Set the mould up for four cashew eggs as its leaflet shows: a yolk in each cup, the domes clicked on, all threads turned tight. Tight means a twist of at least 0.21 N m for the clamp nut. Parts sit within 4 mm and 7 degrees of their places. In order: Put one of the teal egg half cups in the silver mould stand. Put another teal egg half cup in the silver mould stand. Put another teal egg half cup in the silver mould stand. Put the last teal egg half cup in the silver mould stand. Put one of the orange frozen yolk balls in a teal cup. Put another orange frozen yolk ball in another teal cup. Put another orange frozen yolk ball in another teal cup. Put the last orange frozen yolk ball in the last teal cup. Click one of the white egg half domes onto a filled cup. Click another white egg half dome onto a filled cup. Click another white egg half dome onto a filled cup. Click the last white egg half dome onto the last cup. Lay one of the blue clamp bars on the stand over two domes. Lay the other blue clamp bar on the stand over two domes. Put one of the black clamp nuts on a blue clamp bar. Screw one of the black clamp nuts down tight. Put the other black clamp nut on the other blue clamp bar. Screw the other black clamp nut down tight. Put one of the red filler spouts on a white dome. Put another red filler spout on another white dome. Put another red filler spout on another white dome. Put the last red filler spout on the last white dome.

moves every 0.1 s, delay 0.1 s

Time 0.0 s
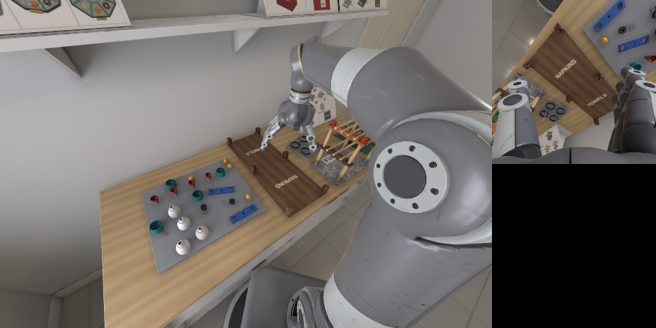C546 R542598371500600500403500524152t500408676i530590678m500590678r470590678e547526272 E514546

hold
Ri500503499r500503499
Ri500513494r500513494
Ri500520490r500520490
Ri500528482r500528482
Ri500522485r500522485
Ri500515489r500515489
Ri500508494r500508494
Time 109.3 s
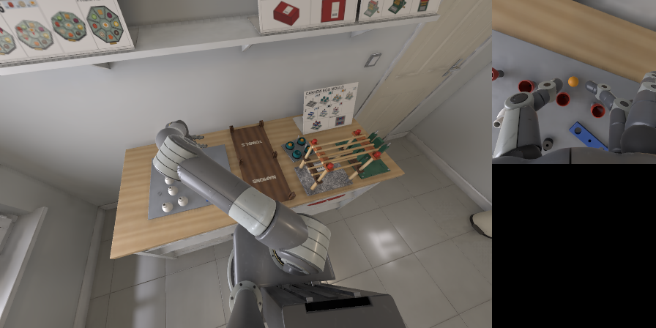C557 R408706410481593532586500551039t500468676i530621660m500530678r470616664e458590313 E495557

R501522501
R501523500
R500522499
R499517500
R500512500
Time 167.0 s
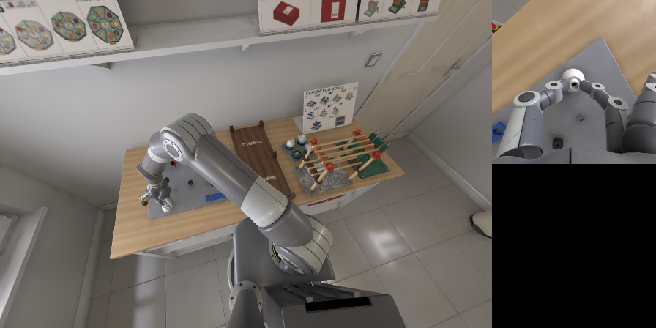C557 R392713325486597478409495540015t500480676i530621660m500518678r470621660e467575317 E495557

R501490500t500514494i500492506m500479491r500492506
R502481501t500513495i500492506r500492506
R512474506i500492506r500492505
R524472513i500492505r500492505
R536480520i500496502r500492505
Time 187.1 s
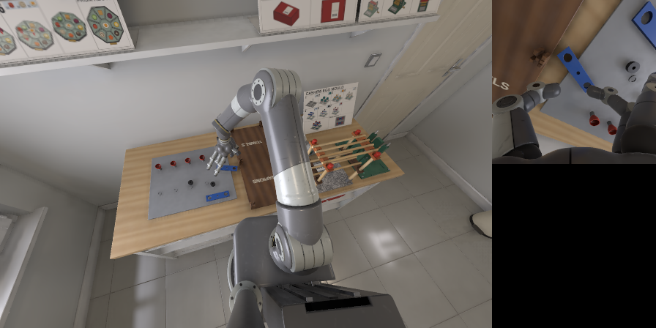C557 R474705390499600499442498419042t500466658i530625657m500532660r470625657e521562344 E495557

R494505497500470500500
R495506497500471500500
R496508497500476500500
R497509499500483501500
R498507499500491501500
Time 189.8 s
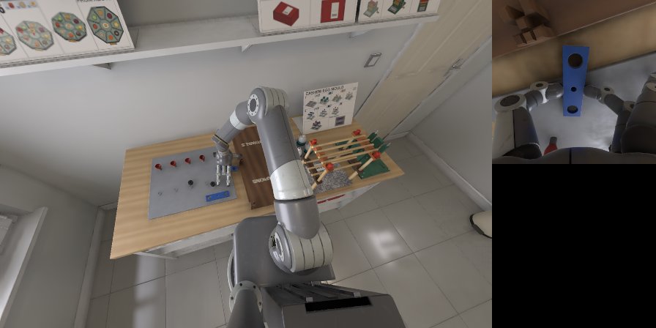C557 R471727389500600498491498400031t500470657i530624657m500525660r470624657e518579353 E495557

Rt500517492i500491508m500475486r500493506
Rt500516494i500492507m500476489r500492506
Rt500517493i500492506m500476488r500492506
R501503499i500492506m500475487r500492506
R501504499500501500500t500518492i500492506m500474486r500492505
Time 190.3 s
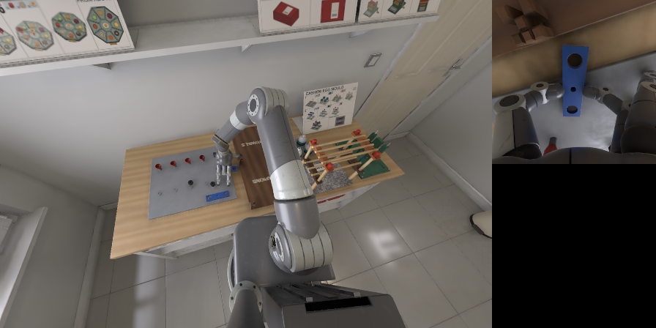C557 R471726389500600498491498400028t500472657i530617664m500523659r470616664e518579353 E495557

Ri500492506r500492505
R501503500
Rr500492505
hold
Rr500492505
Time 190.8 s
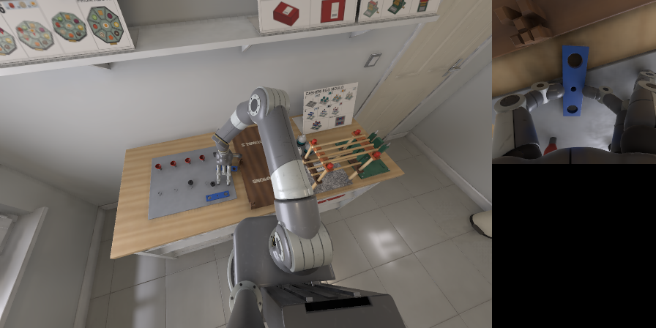C557 R471726389499600496490496401028t500472657i530614666m500524659r470612666e519579353 E495557

hold
R500500500500500500500t500516492m500475487r500492505
R500501500501500500500t500515493m500478489r500492505
Rt500513493m500480489r500492505
R501500501503500499500t500512494m500481490r500492505
R501497501m500482491r500492505
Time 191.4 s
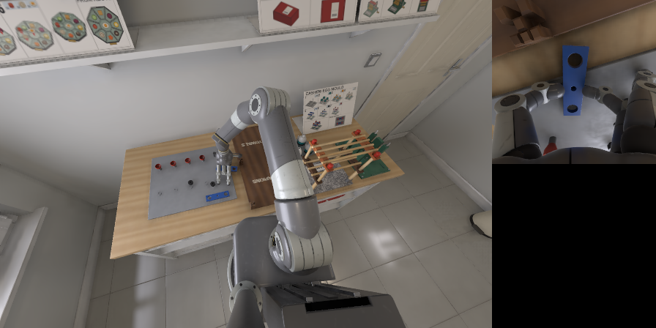C557 R471726388499600496490496401028t500472658i530611668m500524660r470609669e519579353 E495557

R501495501i500497502
R500492501t500511495m500483492r500492505
R500486501501500500500r500492504
R500479500m500484492r500494503
R501470500t500510495
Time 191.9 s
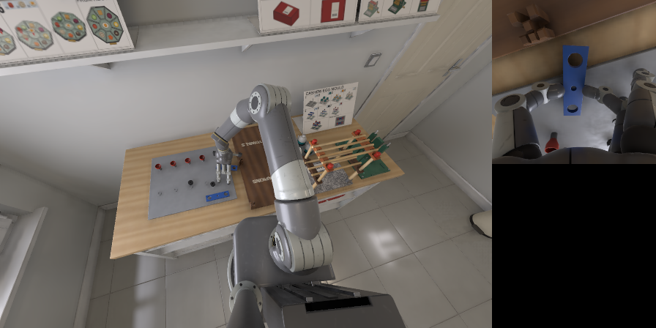C557 R471721388500600498490498401028t500473658i530608670m500524660r470599675e520574351 E495557

R503463501500502500500i500499500r500496501
R509460504500506500500r500497501
R518462507499511500500i500498501
R530471513499519500500i500495503
R541481518499526500500
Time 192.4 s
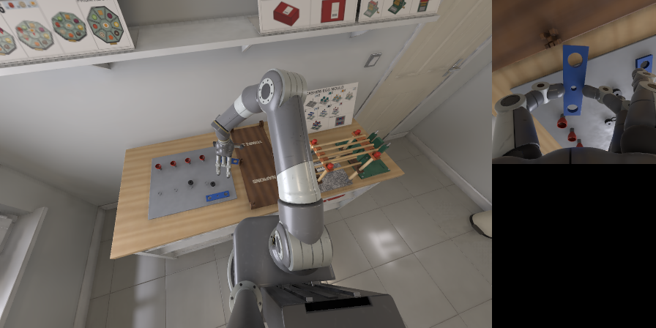C557 R477701391499600498477498403028t500473658i530606671m500524660r470595676e528560344 E495557

R548491520499529500500
R550497521500531500500
R550500521500531499500
R551500521500531499500
R550500521500531500500
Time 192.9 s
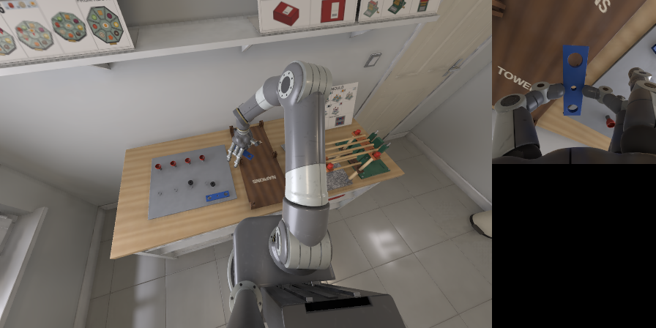C557 R503697402499600498427498431028t500473658i530602674m500524660r470595676e540558343 E495557

R550500521500531500500
R550501521500530500500
R550500521500530499500
R550500521500531499500
R549500521501531500500
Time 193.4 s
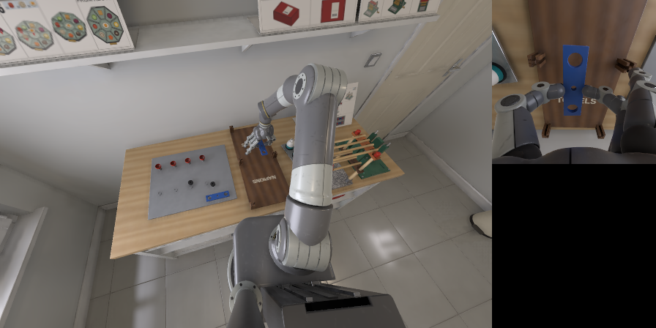C557 R532698414498600499401498485028t500473658i530602674m500524660r470594676e549561344 E495557

R550500521501531500500
R550500521500530500500
R550500521500530500500
R549500521501531499500
R549500521501531499500
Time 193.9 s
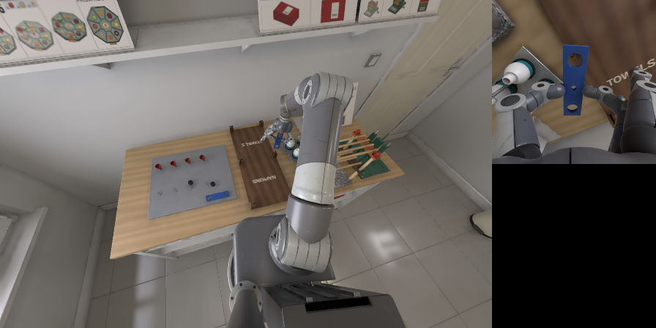C557 R559698426498600501410498544028t500473658i530602674m500524660r470594676e557569348 E495557

R550500521500531500500
R549500520500530500500
R546501519501528499500
R535504515501522499500
R524506510501515500500
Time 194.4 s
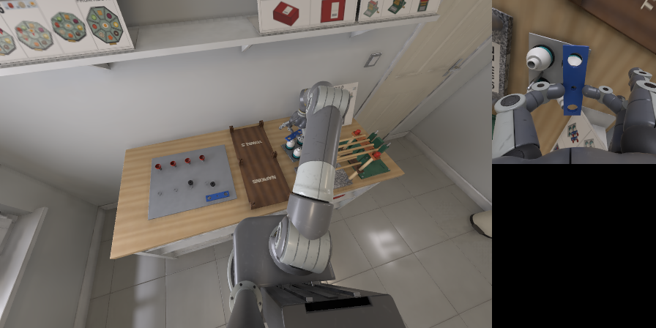C557 R586698437499600502449498586028t500473658i530602674m500524660r470594676e563582353 E495557

R512505505501507500500
hold
R499499500500500499500
hold
R500500500500500500500
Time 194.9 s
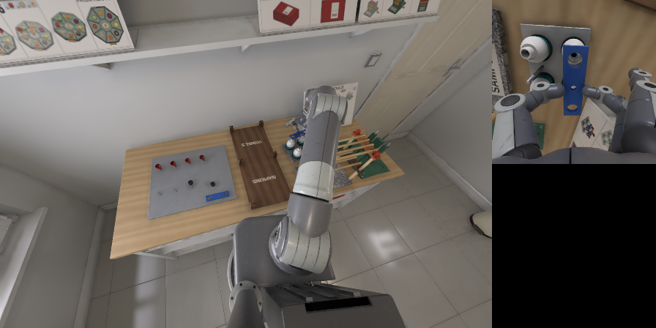C557 R590700439499600502458498591028t500473658i530602674m500524660r470594676e564585354 E495557

hold
R501501499501500502500
R502502499502500502500
R502503499502500501500
R500503500501500501500
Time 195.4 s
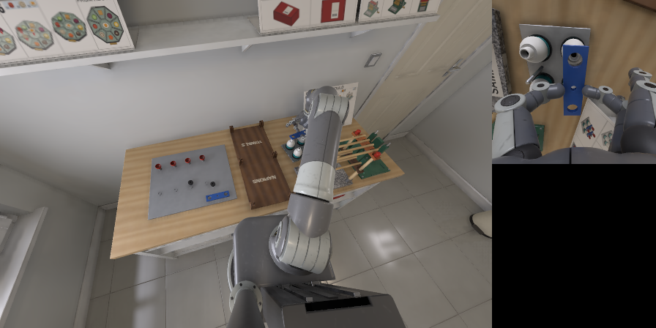C557 R591701438498600504458496591028t500473658i530602674m500524660r470594676e566585353 E495557

R500503501
R500504500
R500505499
R500505500
R500505500
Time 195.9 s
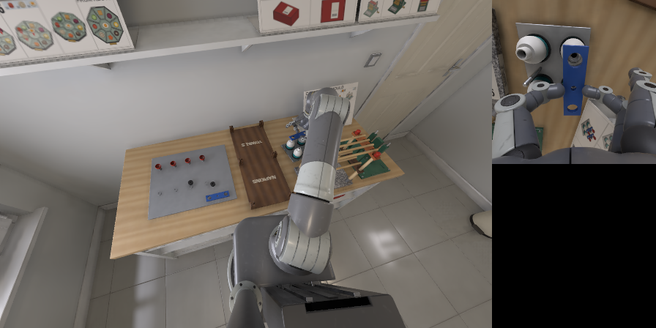C557 R591703439497600504458495591028t500473658i530602674m500524660r470594676e567587354 E495557

R500504500
R500504500
R500504500
R500505499
R500505499
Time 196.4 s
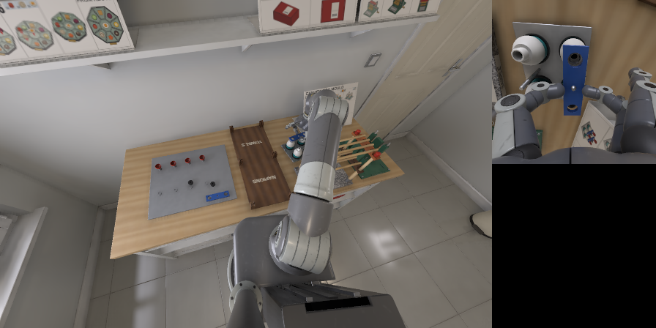C557 R591706439497600504458495591028t500473658i530602674m500524660r470594676e567588354 E495557

R500505500
R500505500
R500505500
R500504500
R500504500
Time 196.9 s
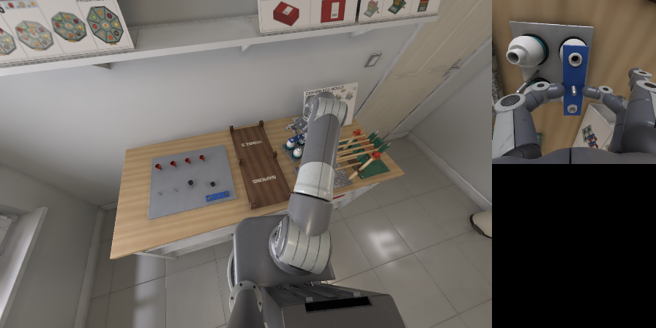C557 R591709439497600504458495591028t500473658i530602674m500524660r470594676e567590354 E495557

R500504500
hold
R500500500
hold
hold
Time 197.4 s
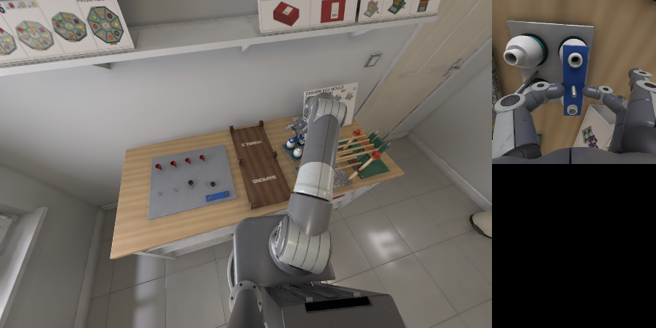C557 R591710439497600504458495591028t500473657i530602674m500524660r470594676e567591355 E495557

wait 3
R500499500t500505498m500492496
Rt500500499m500499500
R500498500t500498500m500501500
Rt500497500m500503500
R500498500t500495500m500505500
R500497500i500510493m500506500r500514493
R500490500i500513491m500504500r500517491
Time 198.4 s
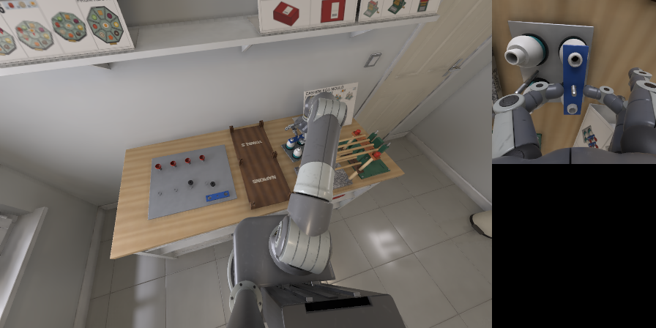C557 R591709439497600504458495591034t500469657i530602674m500527660r470595676e567590354 E495557

R498482498500499500500t500499501i500514490r500517490
R491474493500495500500i500515489r500516489
R482473487500489500500r500514489
R471483478499481500500i500508494r500511492
R462495471499475500500r500506495
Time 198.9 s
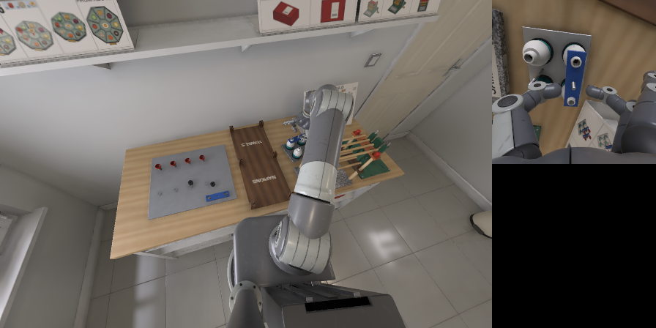C557 R585698435496600504447494585039t500468658i530622659m500530660r470620661e564575350 E495557

R458502469499473500500
R458503468499473499500r500501499
R458503468499473500500i500501499
R458503469499473500500
R459504468499473500500
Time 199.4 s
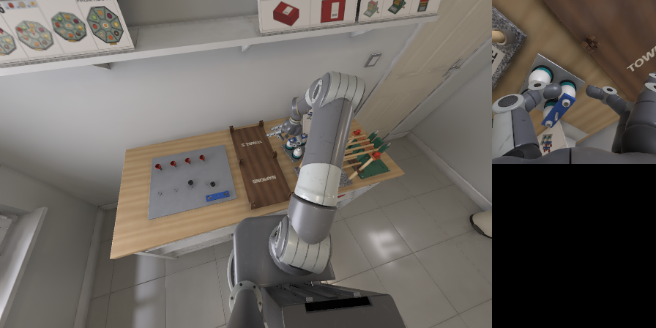C557 R562699417496600502412495546039t500468658i530623658m500530660r470624657e559561343 E495557

R459504468499473500500i500502498
R458503468500473500500
R457503468500473500500
R458503468499473500500
R458504469499473500500
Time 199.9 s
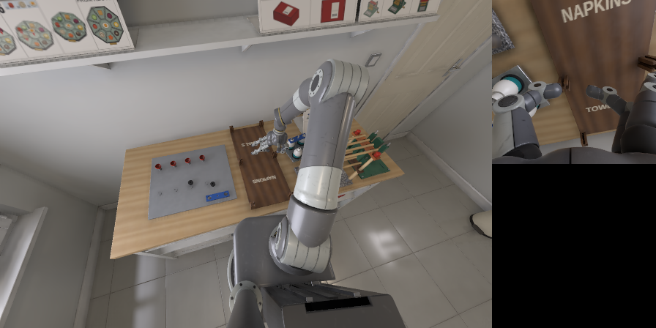C557 R539701399496600500400496495039t500468658i530623659m500530660r470625657e552554338 E495557

R459504469500474500500
R458503468500473500500
R458503468500473500500
R458504468500474500500
R458504468500473500500
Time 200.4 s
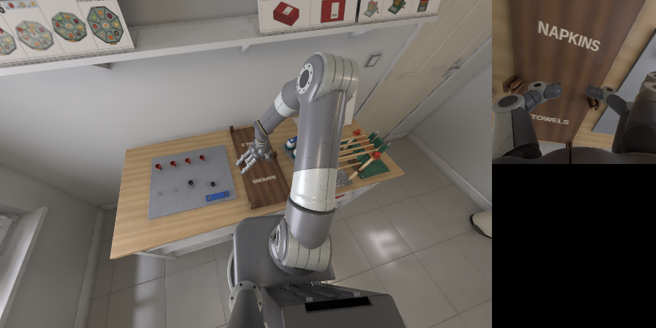C557 R515703381498600498417497445039t500468658i530623659m500530660r470625657e542550336 E495557

R458503469500473500500
R458503469499473500500
R458503468499473500500
R459504468500473500500
R459504468500473500500
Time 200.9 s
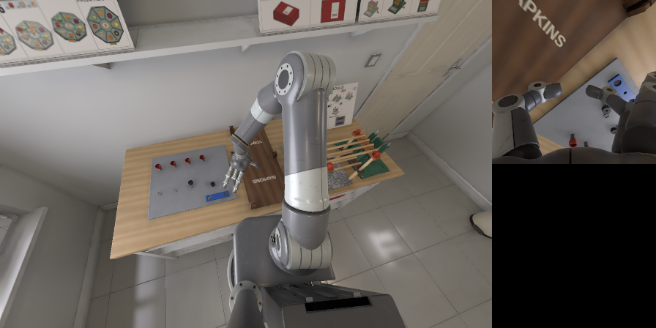C557 R492705363499600497456497410039t500468658i530623659m500530660r470625657e528549335 E495557

R458503468500473500500
R458503468500473501500
R459503468500474501500
R461504470500475500500
R469506477500480500500
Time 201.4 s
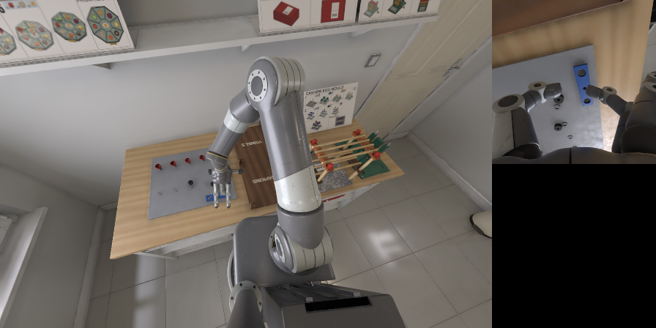C557 R469707346501600498507498400039t500468658i530623659m500530660r470625657e513552333 E495557

R479508485500487501500
R491506492500494501500
hold
hold
R500499500500500500500
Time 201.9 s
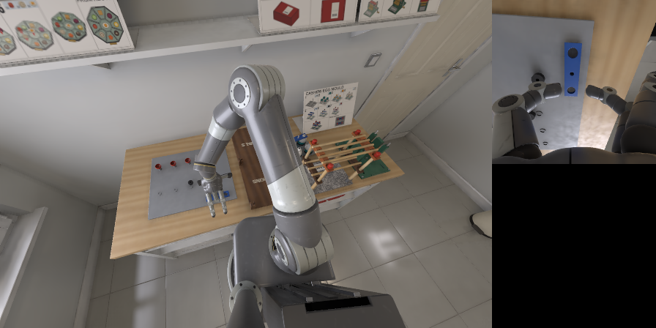C557 R461709340500600498524498403039t500468658i530623659m500530660r470625657e508554333 E495557

hold
R500501500t500499500m500502500
R500507501
R499514501
R499520501t500499500
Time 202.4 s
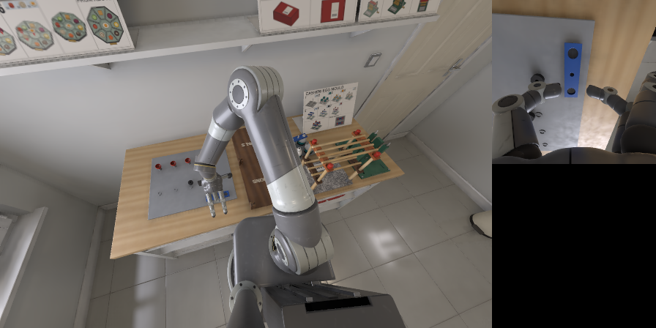C557 R460712340501600498525498403041t500467658i530623659m500532660r470625657e506556334 E495557

R500524501e483515504
R499524500
R500522500
R501518500
R500513500
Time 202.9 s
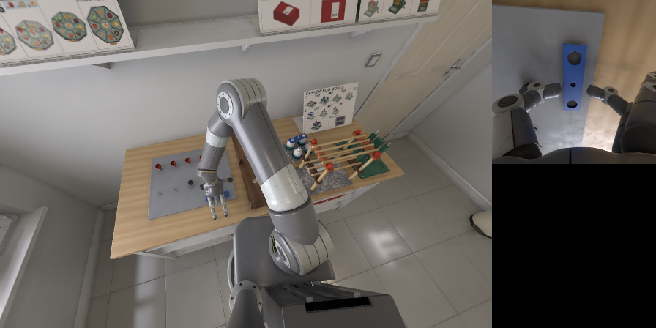C557 R460725340501600498525498403042t500467658i530623659m500532660r470625657e498565337 E495557

R500507500
hold
hold
Rt500505500i500502498m500495500
hold
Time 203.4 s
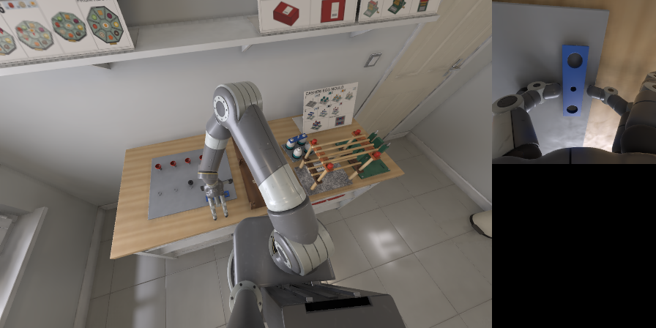C557 R460726340500600498524498403041t500467657i530623659m500531660r470625657e497565337 E495557

hold
R501502499t500504500m500495500
Rm500495500
R501503499t500498500m500500501
Rt500504498i500501499m500490496r500497503
R501502499t500511495i500498502m500480490r500493506
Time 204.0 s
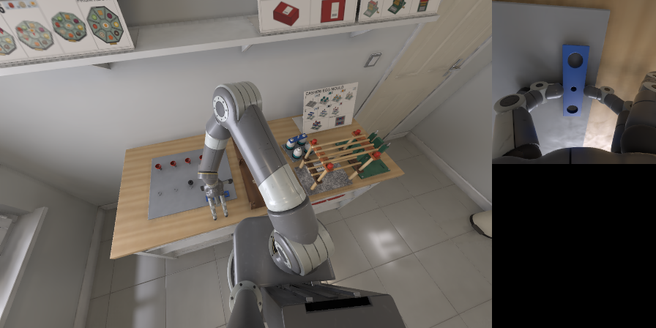C557 R460727340500600498525498403032t500470657i530622660m500526660r470624657e496566337 E495557

Rt500517493i500494505m500473485
Ri500492506m500476486r500492506
R501502500t500518492i500491507m500474486r500492506
R501503499i500493505r500492506
Ri500493505r500492505
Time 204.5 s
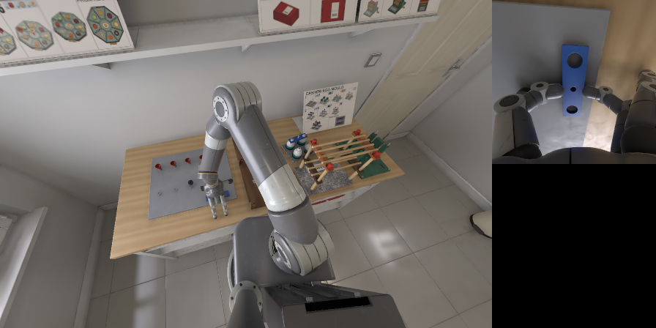C557 R460727341500600499525499403028t500472656i530612668m500524659r470613666e496566337 E495557

Rt500518492i500496503r500492505
Ri500496502r500492505
R501502499i500499500r500492505
Rr500492504
hold
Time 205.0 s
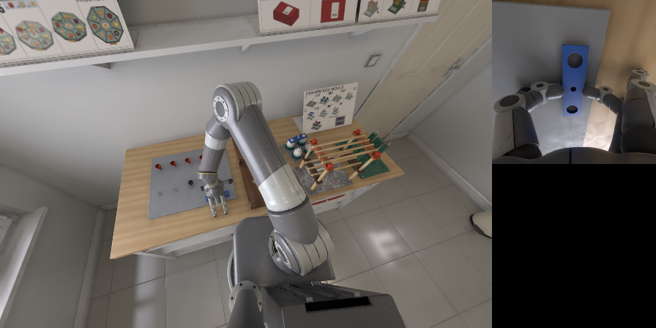C557 R460726340501600498525498403028t500472657i530604673m500524659r470603673e497566337 E495557

hold
R500500500t500516493m500475487r500494503
Rt500515494m500477489r500494503
R500498500t500513494m500479490r500494503
R500496500m500480491
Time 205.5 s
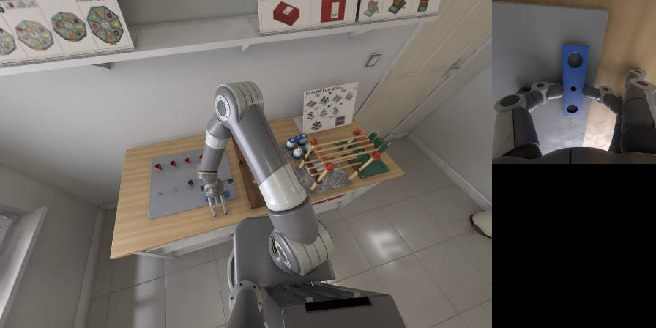C557 R460726340501600497525497403028t500472657i530602674m500524660r470598675e498565337 E495557

R500494500t500512495m500481491
R500490500m500482491
R501484501t500511495m500483491
R504480503500502500500
R512477513500509500500
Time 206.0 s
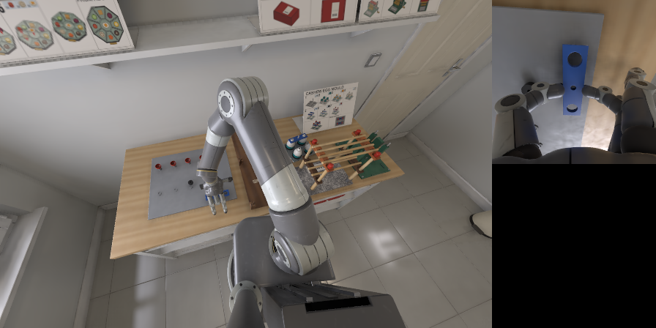C557 R461719341501600498523498403027t500472658i530602674m500523660r470595677e502560336 E495557

R521476524500516500500m500484492
R529479533501522500500
R533482537501525500500
R534483538501525500500
R534483539501525500500
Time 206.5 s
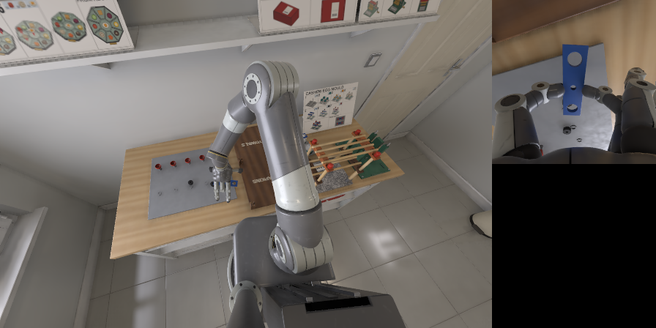C557 R477708359500600500482500402027t500472658i530602674m500523660r470595677e519552336 E495557

R534484538501526500500
R533484538501526499500
R534484538501526499500
R535484538501526499500
R537485537501526499500
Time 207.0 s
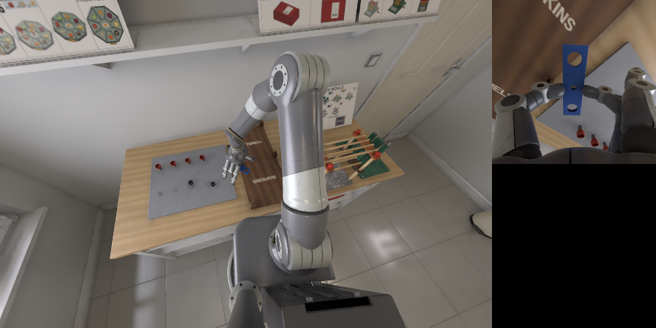C557 R496699380501600501436502423027t500472658i530602674m500523660r470595677e532549335 E495557

R538486535501526499500
R541488533501527499500
R543490531501528499500
R545493528500528499500
R546495526500528499500
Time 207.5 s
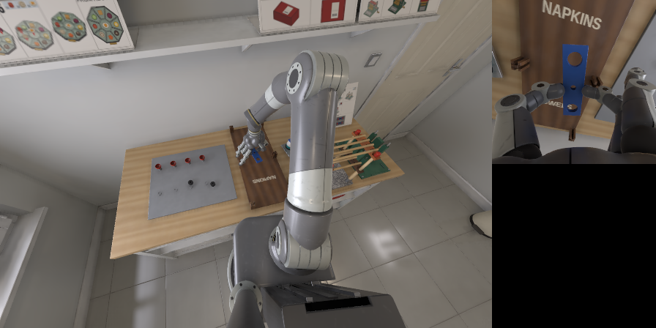C557 R519692398503600501406503466027t500472658i530602674m500523660r470595677e541550336 E495557

R548496524501528498500
R549497521501528498500
R550500518500528498500
R551502516500527499500
R551504514500527499500
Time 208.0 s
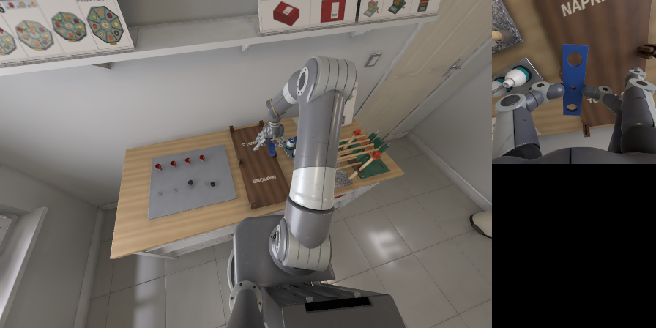C557 R547692409506600499402506520027t500472658i530602674m500523660r470595677e548554339 E495557

R552505512500526498500
R553505511500526498500
R552506510500527499500
R553506510500526499500
R552506510499526499500
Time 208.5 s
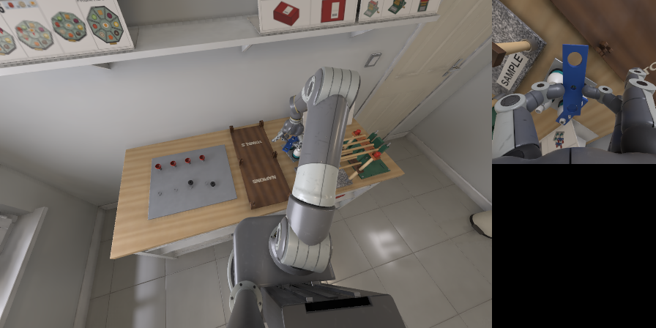C557 R576695415506600494426508566027t500472658i530602674m500523660r470595677e557563344 E495557

R551505510499526499500
R548506510500524499500
R537508507500518499500
R524509504500512499500
R511506502500506499500
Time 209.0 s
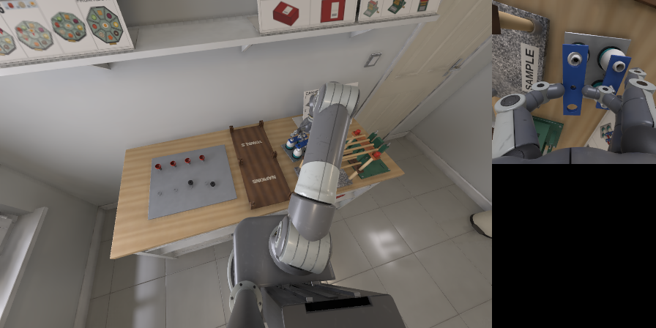C557 R598699419504599491457510590027t500472658i530602674m500523660r470595677e566576349 E495557

hold
R500499500
R500499500
Ri500504497m500485492r500509496
Rr500511495
Rr500511494
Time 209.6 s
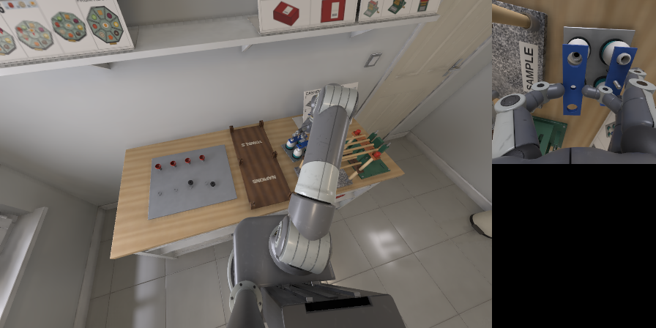C557 R599700420504599491459510590027t500472658i530601675m500523660r470599675e566576349 E495557

Ri500504497r500510494
Rr500510493
Ri500504498r500510493
Rr500510493
Rr500509493
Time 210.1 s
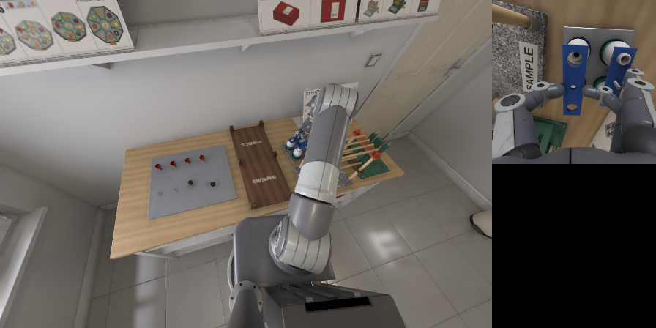C557 R599700420504599491459510590027t500472658i530600675m500523660r470614665e566576349 E495557

hold
hold
R500501500500500501500
R500502500499500501500
R501504500499500501500
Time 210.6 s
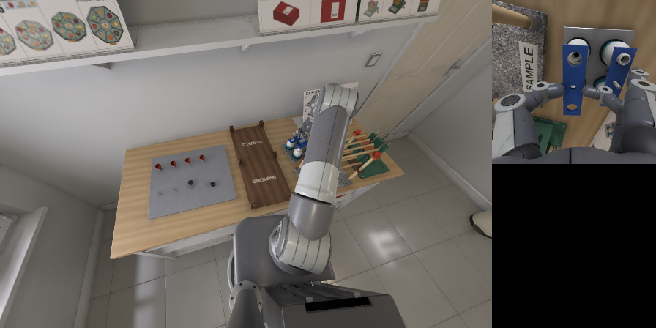C557 R599700420504599490458510590027t500472658i530603674m500523660r470618663e566577350 E495557

R500505500
R500505500
R500504500
R500504500
R500505500
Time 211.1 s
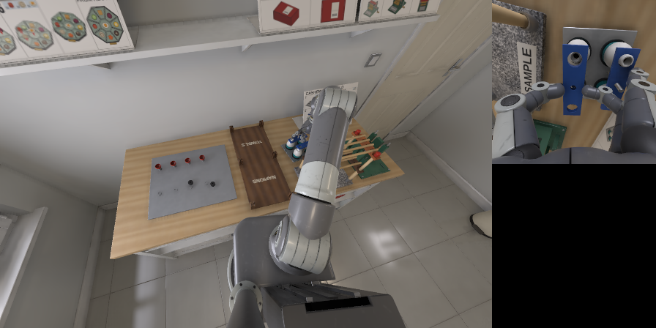C557 R599703420503599490458510590027t500472658i530603674m500523660r470618663e567579350 E495557

R500506500i500504497r500504497
R500500500500500500500i500504497
Ri500504497
Rr500503497
Ri500504497r500503497
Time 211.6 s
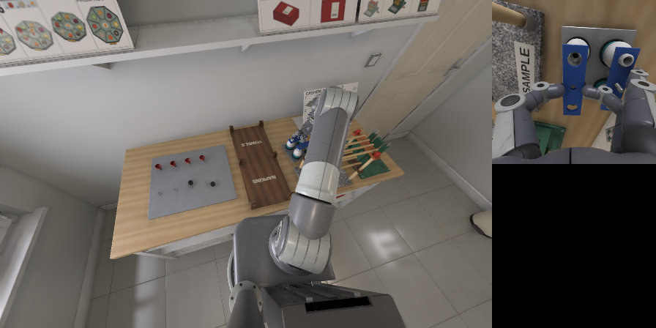C557 R599703420502600491458509590027t500472658i530604673m500523660r470621660e568579350 E495557

Rr500504496
hold
hold
R500500499499500499500
R500501499
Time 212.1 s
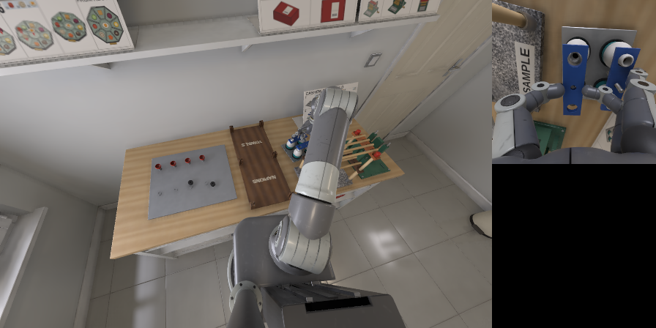C557 R599703420503600491458510590027t500472658i530604673m500523660r470625656e567579350 E495557

hold
Rr500501499
R500502500
R500501500
R500499500
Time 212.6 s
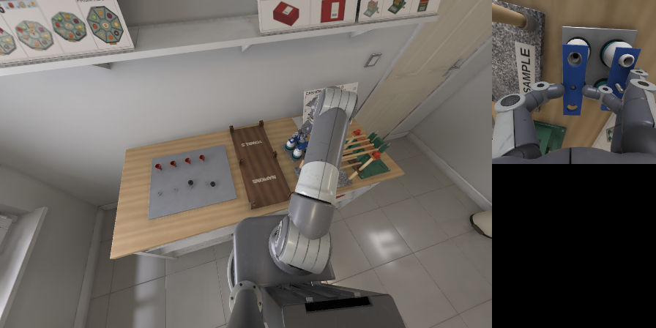C557 R599704420503600491458510590027t500472658i530604673m500523660r470626655e567579350 E495557

hold
R500501500
R500502499
R500502499
hold
